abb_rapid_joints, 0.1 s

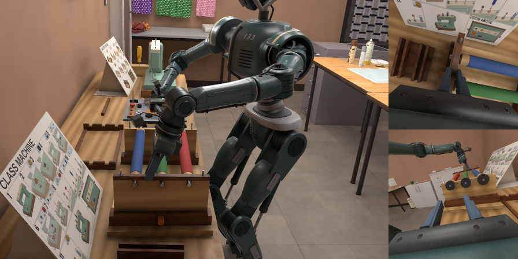R joints 38 54 -75 105 -5 33 -126, 392 -50 142, 16 99 1, 99 -16 0, 49. L joints 86 50 -92 49 -82 66 -21, 632 451 167, 33 -11 -94, -33 -94 0, 13. Torso joints 387. Base. Camera 921 1309 651, -40 -84 -37, -91 41 5
T_ROB_R: MoveAbsJ [37.9,53.9,-74.8,104.5,-4.8,33.4,-126.2], vmax, fine, tool0;
T_ROB_R: g_MoveTo 48.9;
T_ROB_L: MoveAbsJ [86.3,49.7,-91.8,49.3,-81.6,66.1,-21.4], vmax, fine, tool0;
T_ROB_L: g_MoveTo 12.7;
Set_torso [387.4];
Set_base [0.0,0.0,0.0];

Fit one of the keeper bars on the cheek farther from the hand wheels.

T_ROB_R: MoveAbsJ [37.9,53.8,-74.8,104.5,-4.8,33.4,-126.1], vmax, fine, tool0;
T_ROB_L: MoveAbsJ [85.9,49.8,-91.7,49.3,-81.5,65.5,-21.5], vmax, fine, tool0;
T_ROB_L: g_MoveTo 0.0;
